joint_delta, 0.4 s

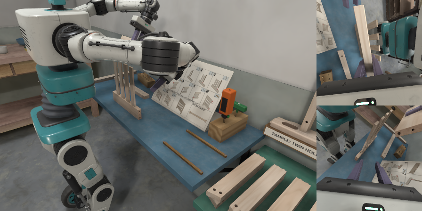R joints 103 74 -114 110 -47 63 -102, 379 -210 188, -9 68 -73, 86 42 28, 48. L joints 106 7 -99 65 -45 108 -29, 393 22 297, -53 1 -85, -85 0 53, 20. Torso joints 398. Base. Camera -139 -904 563, 53 69 -49, 80 -61 1

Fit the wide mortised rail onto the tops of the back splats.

R376499464490547416502500 L501500500499501501500481 B500500500
